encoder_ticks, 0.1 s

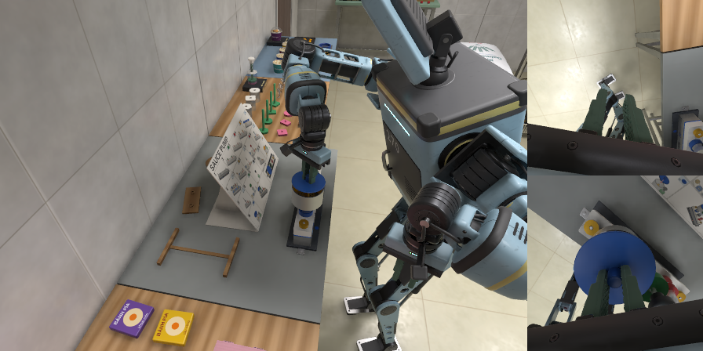R joints 123 14 -100 110 -78 80 60, 375 -1 232, 1 0 -100, 55 -84 1, 17. L joints 141 98 -102 141 103 -106 -87, 258 398 276, 1 0 -100, 75 -67 1, 22. Torso joints 468. Base. Camera 582 783 916, -7 -76 -64, -99 11 -3
3451,2211,916,3295,1156,2959,2727,17,3652,3164,886,3650,3220,845,1061,22,468,0,0,2048

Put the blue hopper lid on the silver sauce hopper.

3438,2208,904,3297,1138,2948,2732,11,3652,3165,887,3650,3220,845,1061,22,468,0,0,2048
